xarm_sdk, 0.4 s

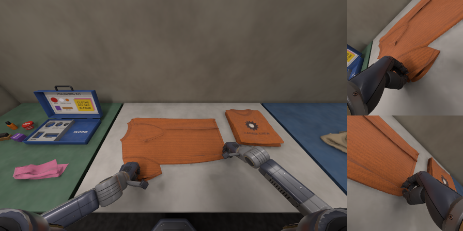R 465 -313 816, 3 0 -100, 100 1 3, 0, tips 16 52 119, 24 59 126, 3 57 125, -13 52 121, -28 54 109. L 348 191 816, 2 0 -100, -100 0 -2, 0, tips 13 -49 120, 22 -56 125, 3 -56 125, -13 -51 122, -28 -53 109. Base. Head 0 42. Camera 114 -1 1450, 74 0 -67, 0 -100 0
right.set_servo_cartesian([465.4, -313.1, 815.8, 178.1, 0.2, 90.5])
right.set_gripper_position(0)
right.move_thumb(15.6, 51.7, 118.7)
right.move_index(24.2, 58.9, 125.5)
right.move_middle(3.2, 57.0, 124.9)
right.move_ring(-12.8, 52.0, 121.3)
right.move_little(-27.8, 54.3, 109.4)
left.set_servo_cartesian([347.6, 191.4, 815.7, -178.9, 0.0, -90.1])
left.set_gripper_position(0)
left.move_thumb(13.0, -49.0, 120.2)
left.move_index(22.2, -56.4, 125.1)
left.move_middle(2.6, -55.6, 124.8)
left.move_ring(-12.9, -50.7, 121.7)
left.move_little(-27.6, -52.8, 109.5)
base.move(0.0, 0.0, 0.0)
head.move(0.0, 42.0)

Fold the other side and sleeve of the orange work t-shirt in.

right.set_servo_cartesian([466.4, -313.0, 820.7, 178.4, 0.3, 90.5])
right.move_thumb(20.7, 76.6, 102.8)
right.move_index(19.2, 35.1, 114.3)
right.move_middle(4.3, 44.9, 118.9)
right.move_ring(-12.8, 51.9, 121.3)
right.move_little(-27.8, 53.3, 109.4)
left.set_servo_cartesian([349.8, 191.4, 831.2, -179.1, 0.0, -90.1])
left.move_thumb(20.7, -77.7, 102.2)
left.move_index(19.4, -35.0, 115.2)
left.move_middle(4.5, -44.6, 119.5)
left.move_ring(-12.8, -51.0, 121.6)
left.move_little(-27.4, -53.0, 109.5)
